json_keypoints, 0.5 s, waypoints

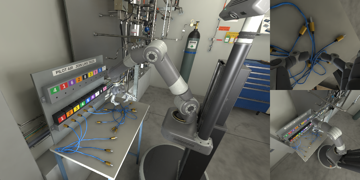R 548 -16 779, -19 -10 -98, -67 -71 21, 29, tips 0 -27 158, 30 125 157, 0 25 160, -30 125 157. Camera 97 750 1353, 36 -82 -45, -90 -43 6
{"arm": {"points": [571.4, -4.2, 896.3, 564.4, 1.4, 774.2, 531.5, -33.6, 784.3], "thumb": [0.0, -27.3, 157.9], "index": [30.3, 124.9, 156.8], "middle": [0.0, 25.0, 160.4], "ring": [-30.3, 124.6, 157.1]}}

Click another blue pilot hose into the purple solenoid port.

{"arm": {"points": [571.7, -4.0, 866.2, 559.3, -4.3, 745.8, 537.4, -27.5, 752.5], "thumb": [0.0, -19.8, 158.0], "index": [30.3, 124.9, 157.0], "middle": [0.0, 15.3, 160.4], "ring": [-30.3, 125.0, 156.8]}}
